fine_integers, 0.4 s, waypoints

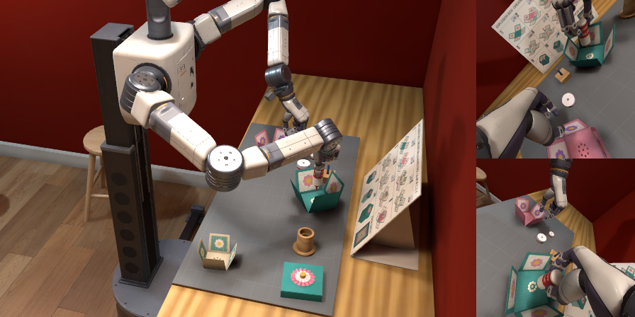R 580 -56 140, -2 1 -100, 0 100 1, 24, tips 16 26 125, 24 65 125, 6 65 125, -10 43 56, -22 42 51. L 456 169 116, -16 3 -99, -96 22 16, 11, tips 15 -29 124, 15 -65 125, 6 -44 74, -10 -40 66, -22 -39 59. Base. Camera 677 -1499 1123, -20 81 -55, 97 25 1
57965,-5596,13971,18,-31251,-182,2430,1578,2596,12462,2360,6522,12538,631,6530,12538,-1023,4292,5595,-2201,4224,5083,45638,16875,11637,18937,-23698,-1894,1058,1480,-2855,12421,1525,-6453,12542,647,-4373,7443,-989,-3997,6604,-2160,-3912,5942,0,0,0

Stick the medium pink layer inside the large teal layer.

57970,-5657,16001,17,-31239,-184,971,1629,3670,12176,2282,5971,12442,618,5997,12353,-1058,4241,5578,-2149,4183,5111,45346,17024,10355,18938,-23698,-1899,1003,1555,-2837,12420,1466,-6443,12500,640,-4382,7434,-1012,-4016,6615,-2111,-3914,5998,0,0,0
